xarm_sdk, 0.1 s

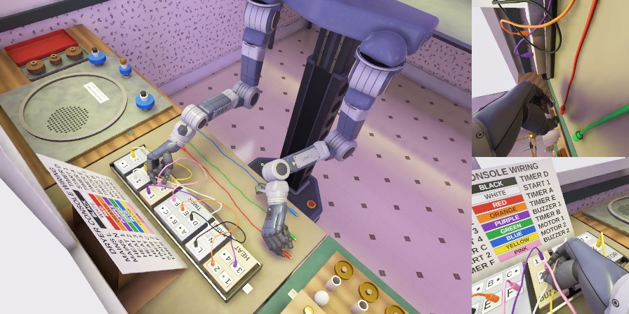R 622 -108 67, 46 52 -71, 74 -68 -1, 5, tips 16 33 124, 16 61 125, 7 44 70, -10 42 61, -22 40 57. L 479 322 33, -1 82 -57, -100 -4 -3, 10, tips 15 -29 124, 15 -65 125, 7 -43 74, -10 -40 66, -21 -39 59. Base. Camera 883 437 920, -47 -41 -78, -71 70 7
right.set_servo_cartesian([622.2, -108.0, 67.1, -178.8, -44.4, 46.7])
right.set_gripper_position(40)
right.move_thumb(15.9, 32.7, 123.8)
right.move_index(15.6, 60.8, 125.0)
right.move_middle(6.7, 43.8, 69.8)
right.move_ring(-10.3, 41.6, 61.0)
right.move_little(-21.7, 39.5, 56.6)
left.set_servo_cartesian([478.8, 321.7, 33.2, -176.8, 55.0, -85.3])
left.set_gripper_position(90)
left.move_thumb(14.9, -28.9, 124.0)
left.move_index(15.4, -65.1, 125.3)
left.move_middle(6.5, -43.2, 74.4)
left.move_ring(-9.9, -39.9, 66.2)
left.move_little(-20.9, -39.5, 59.4)
base.move(0.0, 0.0, 0.0)

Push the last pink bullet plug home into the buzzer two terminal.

right.set_servo_cartesian([622.2, -107.7, 73.2, -178.9, -42.8, 46.7])
right.set_gripper_position(89)
right.move_thumb(14.8, 30.0, 124.0)
right.move_index(15.0, 63.7, 125.3)
right.move_middle(6.7, 43.8, 70.7)
right.move_ring(-10.3, 41.6, 62.8)
right.move_little(-21.5, 39.6, 58.3)
left.set_servo_cartesian([478.2, 321.6, 33.4, -176.8, 55.0, -85.2])
left.move_index(15.7, -65.0, 125.4)
left.move_ring(-10.0, -40.1, 65.5)
left.move_little(-20.7, -39.5, 59.6)
